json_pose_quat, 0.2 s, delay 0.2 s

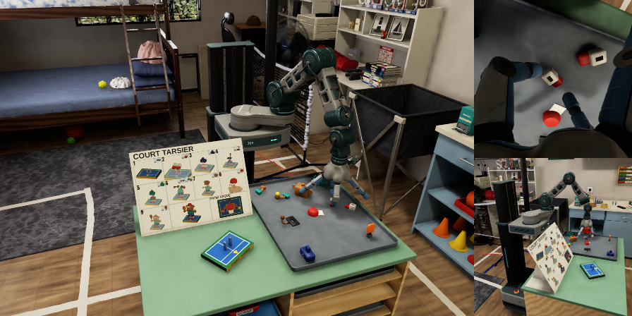R 497 220 42, 0 0 -100, 89 -46 0, 52, tips 0 -36 158, 124 0 138, 0 36 157, -124 0 138. Base. Camera 1481 -499 839, -84 27 -47, 31 95 0
{"arm": {"position": [0.497, 0.220, 0.042], "rotation": [0.001, -0.855, -0.519, 0.000], "gripper": 0.052, "thumb": [0.000, -0.036, 0.158], "index": [0.124, 0.000, 0.138], "middle": [0.000, 0.036, 0.157], "ring": [-0.124, 0.000, 0.138]}, "base": [0.000, 0.000, 0.000]}

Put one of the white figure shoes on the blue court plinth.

{"arm": {"position": [0.497, 0.220, 0.027]}}
